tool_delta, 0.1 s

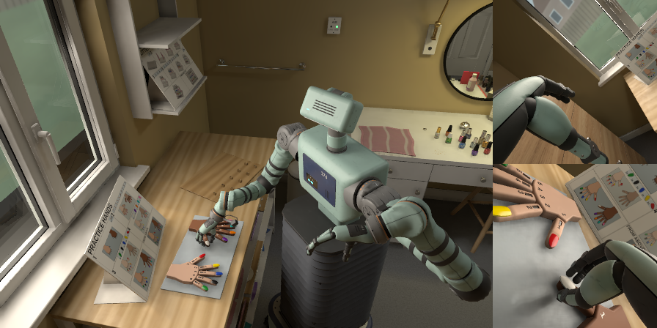R -192 1122 1040, -3 100 -1, -91 -3 -41, 20, tips 12 23 105, 17 55 105, 3 56 106. L 175 681 587, -42 91 -2, 91 42 4, 81, tips 13 10 103, 18 -89 104, 3 -90 105. Base. Camera 1930, -2 58 82, 100 3 0

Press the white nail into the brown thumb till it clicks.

R500500500500500500501t501499499i500501500m501501500 L500500500t500500500i500500500 B500500500
